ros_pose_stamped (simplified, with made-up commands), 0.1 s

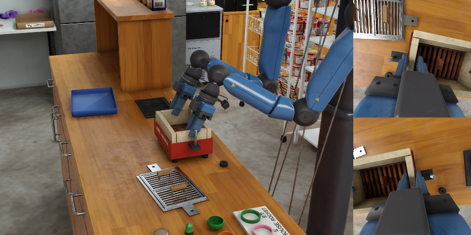R 490 -272 115, 45 -6 -89, -14 -99 0, 23. L 517 -72 115, 42 -6 -91, -13 -99 0, 28. Base. Camera 1221 1281 839, -39 -83 -40, -90 43 0
right_pose: {position: {x: 0.4900, y: -0.2719, z: 0.1149}, orientation: {x: 0.970, y: -0.068, z: 0.234, w: 0.017}}
right_gripper: {position: 0.0235}
left_pose: {position: {x: 0.5174, y: -0.0723, z: 0.1145}, orientation: {x: 0.974, y: -0.064, z: 0.217, w: 0.015}}
left_gripper: {position: 0.0278}
base: {forward: 0.0000, left: 0.0000, turn_left: 0.000}

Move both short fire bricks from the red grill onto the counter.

right_pose: {position: {x: 0.4901, y: -0.2719, z: 0.1151}, orientation: {x: 0.970, y: -0.067, z: 0.234, w: 0.017}}
right_gripper: {position: 0.0000}
left_pose: {position: {x: 0.5180, y: -0.0721, z: 0.1140}, orientation: {x: 0.974, y: -0.064, z: 0.217, w: 0.015}}
left_gripper: {position: 0.0016}
